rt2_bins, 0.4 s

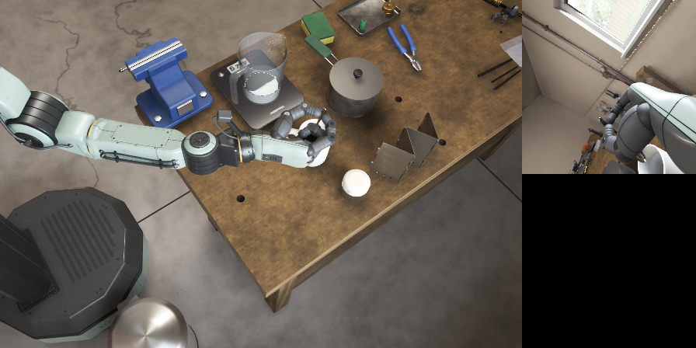R 705 -481 221, 98 19 9, 20 -98 -8, 0, tips 22 44 129, 25 65 131, 8 52 81, -13 50 72. Camera 273 -841 1008, 28 36 -89, 82 -58 2

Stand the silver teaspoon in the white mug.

0 129 129 95 128 128 128 255 128 128 128 128 128 128 128 128 128 128 128 128
